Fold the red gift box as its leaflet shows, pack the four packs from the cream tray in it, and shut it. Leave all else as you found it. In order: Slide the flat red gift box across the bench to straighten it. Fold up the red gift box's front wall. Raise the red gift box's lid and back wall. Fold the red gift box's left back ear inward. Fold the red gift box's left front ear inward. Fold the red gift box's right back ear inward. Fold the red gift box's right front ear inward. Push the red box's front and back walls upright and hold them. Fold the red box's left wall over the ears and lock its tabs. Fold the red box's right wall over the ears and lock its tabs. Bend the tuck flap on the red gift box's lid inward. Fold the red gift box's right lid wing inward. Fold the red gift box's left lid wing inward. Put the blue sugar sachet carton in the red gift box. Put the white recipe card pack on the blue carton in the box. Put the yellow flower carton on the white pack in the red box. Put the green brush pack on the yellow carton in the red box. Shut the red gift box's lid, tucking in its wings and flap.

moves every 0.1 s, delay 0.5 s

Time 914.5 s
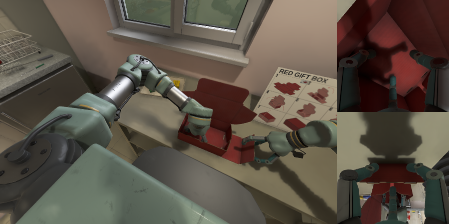C552 R596633305463591517422480440074t500455646i539523646m461523646e639561230 L539642331520595525559469574085t500550646i544475646m457475646e471562350 E527552

R488486505504500508500
R480485509504500508500
R473485513504500508500
R466487516503500507500 Lm484488500
R463489518503500506500e495504521
R462493517502500505500e494505523
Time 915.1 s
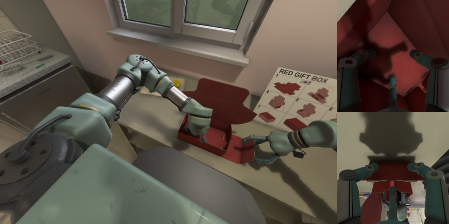C552 R595631305459589519423477440075t500455646i539523647m460523646e639562228 L539642331520595525559469574085t500550646i544475646m457475646e471562350 E527552

R463497517502500504500e494505522
R465501516501500503500
R467504515500500501500
R471507512496500493500i498501499
R477508510493500485500
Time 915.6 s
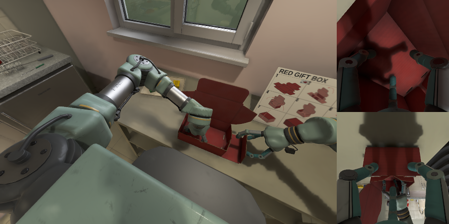C552 R584626310451584523426473439075t500455646i540522647m460523646e638563233 L539642331520595525559468574085t500550646i544475646m457475646e471562351 E527552

R483509508489500476500i499500500
R489509506488500472500i501500500
R494507504490501477500 Li505495502
Lm484487500
Ri500500501
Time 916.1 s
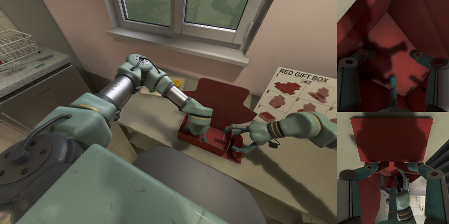C552 R572626316451584522426473439075t500455646i539523646m460523646e634563244 L539641331520595525559469574085t500550646i544475646m457475646e471562351 E527552

Lm484487500
R500499500 Li506494502
hold
hold
R504489498t500504497i496498496m503498497
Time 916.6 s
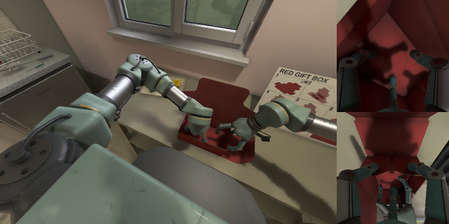C552 R569630317476596511420487442075t500455646i540523646m460523646e628556259 L539641331520595525559469574084t500550646i543475646m456475646e472562350 E527552

R510480496t500509492i489494487m510494488
R521473490501500501500t500512488i489494486m512493487
R532473485501500502500t500512490i490494491m510494491 Li507494502
R543478480501500503500t500509494i491494496m510494496
R550483476501500503500i495497499
R551491476501500503500t500503499i495497499
